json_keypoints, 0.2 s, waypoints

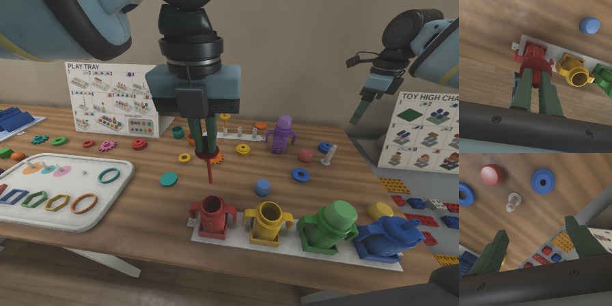R 589 -467 1050, 0 -2 -100, 65 -76 1, 78. L 417 6 1117, 1 0 -100, -17 -99 0, 11. Base. Head -7 43. Camera 205 -10 1291, 73 -9 -68, -12 -99 0
{"right": {"points": [588.8, -464.8, 1170.0, 556.8, -429.2, 1049.5, 620.3, -504.3, 1050.6]}, "left": {"points": [416.6, 6.0, 1237.0, 414.9, -9.1, 1117.0, 420.0, 21.4, 1117.1]}, "base": [0.0, 0.0, 0.000], "head": [-0.122, 0.752]}

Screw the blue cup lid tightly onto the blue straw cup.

{"right": {"points": [598.9, -464.0, 1161.0, 566.9, -428.5, 1040.5, 630.5, -503.5, 1041.6]}, "left": {"points": [412.6, 6.5, 1236.0, 411.1, -7.6, 1116.0, 415.9, 20.9, 1116.1]}, "base": [-0.1, 0.0, 0.000], "head": [-0.122, 0.753]}
